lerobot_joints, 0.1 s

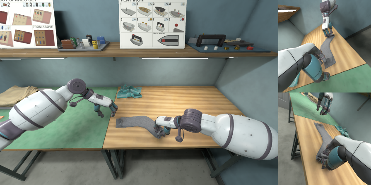R joints 79 60 -74 123 50 -47 22, 597 -136 801, 3 2 -100, 70 71 4, 1, tips 23 49 151, 30 70 154, 6 70 153. L joints 72 52 -45 102 92 -73 -46, 679 207 879, 1 -3 -100, -15 99 -3, 44, tips 21 -26 153, 30 -91 155, 6 -90 155. Torso joints 435. Base. Head 0 37. Camera 223 0 1404, 80 0 -60, 0 -100 0
{"right_j1.pos": 78.5, "right_j2.pos": 60.1, "right_j3.pos": -74.5, "right_j4.pos": 123.2, "right_j5.pos": 49.9, "right_j6.pos": -47.5, "right_j7.pos": 22.3, "right_grip.pos": 0, "right_thumb_x.pos": 22.5, "right_thumb_y.pos": 49.2, "right_thumb_z.pos": 151.4, "right_index_x.pos": 29.7, "right_index_y.pos": 70.4, "right_index_z.pos": 153.6, "right_middle_x.pos": 5.8, "right_middle_y.pos": 69.9, "right_middle_z.pos": 152.7, "left_j1.pos": 72.3, "left_j2.pos": 51.5, "left_j3.pos": -45.4, "left_j4.pos": 102.0, "left_j5.pos": 92.1, "left_j6.pos": -72.6, "left_j7.pos": -45.6, "left_grip.pos": 37, "left_thumb_x.pos": 21.4, "left_thumb_y.pos": -25.7, "left_thumb_z.pos": 153.4, "left_index_x.pos": 30.1, "left_index_y.pos": -90.5, "left_index_z.pos": 154.7, "left_middle_x.pos": 6.0, "left_middle_y.pos": -90.4, "left_middle_z.pos": 154.7, "t1.pos": 435.4, "forward.pos": 0.0, "left.pos": 0.0, "turn_left.pos": 0.0, "pan.pos": 0.0, "tilt.pos": 37.1}

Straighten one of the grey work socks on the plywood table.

{"right_j1.pos": 78.6, "right_j2.pos": 60.1, "right_j3.pos": -74.4, "right_j4.pos": 123.2, "right_j5.pos": 50.1, "right_j6.pos": -47.7, "right_j7.pos": 22.3, "right_grip.pos": 0, "right_thumb_x.pos": 23.5, "right_thumb_y.pos": 65.9, "right_thumb_z.pos": 145.5, "right_index_x.pos": 28.8, "right_index_y.pos": 58.2, "right_index_z.pos": 149.6, "right_middle_x.pos": 5.9, "right_middle_y.pos": 65.5, "right_middle_z.pos": 151.7, "left_j1.pos": 72.3, "left_j2.pos": 51.5, "left_j3.pos": -45.5, "left_j4.pos": 101.9, "left_j5.pos": 92.1, "left_j6.pos": -72.7, "left_j7.pos": -45.6, "left_grip.pos": 38, "left_thumb_x.pos": 21.5, "left_thumb_y.pos": -25.4, "left_thumb_z.pos": 153.4, "left_index_x.pos": 30.1, "left_index_y.pos": -90.6, "left_index_z.pos": 154.7, "left_middle_x.pos": 6.0, "left_middle_y.pos": -90.4, "left_middle_z.pos": 154.7, "t1.pos": 435.3, "forward.pos": 0.0, "left.pos": -0.1, "turn_left.pos": 0.0, "pan.pos": 0.0, "tilt.pos": 37.1}
